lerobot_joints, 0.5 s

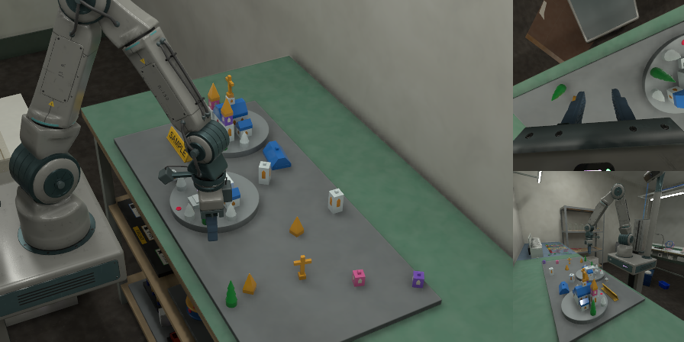R joints -14 18 -50 135 26 36 -38, 360 -159 961, 0 0 -100, 31 95 0, 43. Torso joints 542. Base. Camera -89 -1307 2052, 35 71 -61, 90 -44 0
{"j1.pos": -14.4, "j2.pos": 17.9, "j3.pos": -50.2, "j4.pos": 135.1, "j5.pos": 25.5, "j6.pos": 35.8, "j7.pos": -37.5, "grip.pos": 39, "t1.pos": 542.4, "forward.pos": 0.0, "left.pos": 0.0, "turn_left.pos": 0.0}

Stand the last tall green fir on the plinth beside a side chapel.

{"j1.pos": 2.4, "j2.pos": 27.2, "j3.pos": -49.0, "j4.pos": 125.6, "j5.pos": 33.3, "j6.pos": 40.9, "j7.pos": -46.4, "grip.pos": 39, "t1.pos": 541.8, "forward.pos": 0.0, "left.pos": 0.0, "turn_left.pos": 0.0}
